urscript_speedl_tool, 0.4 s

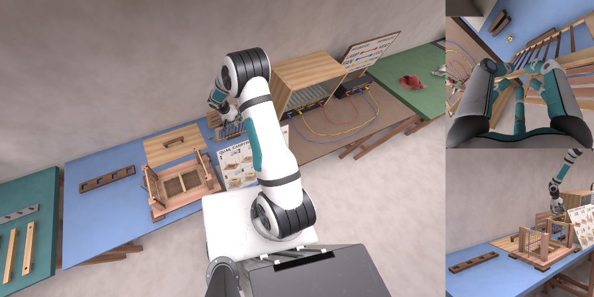R 75 815 659, 42 88 21, -40 -3 92, 41, tips 0 -29 147, 27 -9 147, 17 23 147, -16 23 147, -27 -9 147. Base. Camera 1004, 0 87 50, 100 0 0

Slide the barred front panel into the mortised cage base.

speedl(in_tool([0.031, -0.003, 0.059, 0.00, -0.01, 0.01]), a=5)
rq_move(184)
set_thumb([0.000, 0.000, 0.000])
set_index([0.000, 0.000, 0.000])
set_middle([0.000, 0.000, 0.000])
set_ring([0.000, 0.000, 0.000])
set_little([0.000, 0.000, 0.000])
set_base([0.000, 0.000, 0.000])
